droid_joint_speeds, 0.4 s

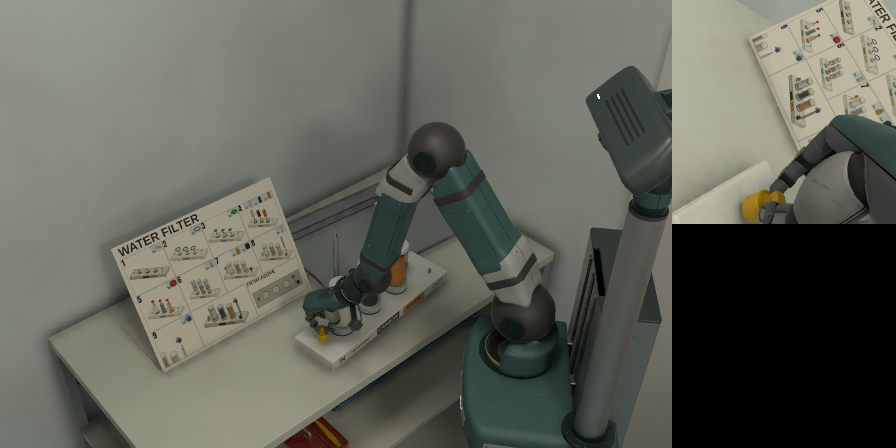R joints 22 28 138 -27 -13, 465 -159 76, 1 -16 -99, 98 -20 5, 2, tips 15 34 123, 16 57 126, 7 45 62. Torso joints 691. Base. Camera 204 1141 1378, 14 -78 -61, -99 -16 -1

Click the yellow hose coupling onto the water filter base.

[0.00, 0.09, -0.01, -0.08, 0.00, 1.00, 0.001, 0.000, 0.002, 0.000, 0.000, 0.000, 0.000, 0.000, 0.000, 0.000, 0.000, 0.000, 0.000]
